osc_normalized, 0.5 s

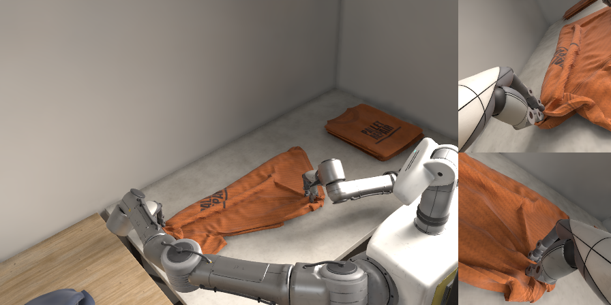R 598 -181 17, 2 -1 -100, 94 -33 2, 0, tips 17 39 135, 26 54 136, 10 57 135, -11 52 131. L 817 336 55, 14 -22 -97, -52 81 -26, 0, tips 17 -43 135, 26 -55 136, 7 -51 135, -11 -51 131. Base. Camera -292 746 1195, 67 -44 -60, -60 -80 -8

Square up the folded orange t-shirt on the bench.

[0.004, 0.008, 0.112, -0.013, -0.039, 0.029, 1.00, 0.001, 0.006, -0.006, 0.000, 0.000, 0.000, 0.000, 0.000, 0.000, 0.000, 0.000, 0.000, 0.000, 0.000, 0.000, 0.000, 0.000, 0.000, 1.00, 0.000, 0.000, 0.000, 0.000, 0.000, 0.000, 0.000, 0.000, 0.000, 0.000, 0.000, 0.000, 0.000, 0.000, 0.000]
